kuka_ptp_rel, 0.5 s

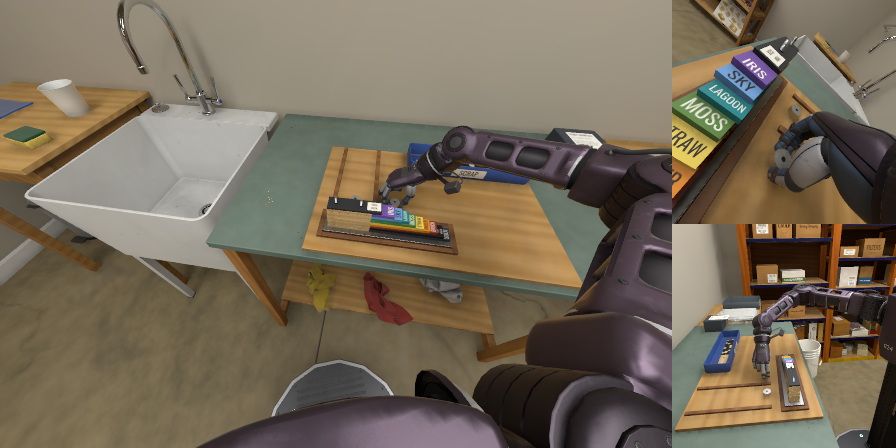R joints 101 63 -114 92 124 -49 -53, 499 -239 876, 0 0 -100, 40 92 0, 20, tips 13 24 104, 20 55 104, 5 57 105, -8 34 51, -18 33 46. Torso joints 590. Base. Camera 125 -16 1305, 61 -11 -79, -18 -98 0

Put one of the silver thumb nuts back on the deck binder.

PTP_REL {A1 6.49, A2 -1.09, A3 1.93, A4 -2.67, A5 4.61, A6 -11.02, A7 -4.42}
GRIP(4.3)
SET_middle({middle_x 0.2, middle_y 0.7, middle_z 1.0})
SET_ring({ring_x 0.1, ring_y 0.4, ring_z -2.0})
SET_little({little_x -0.1, little_y 0.5, little_z -1.2})
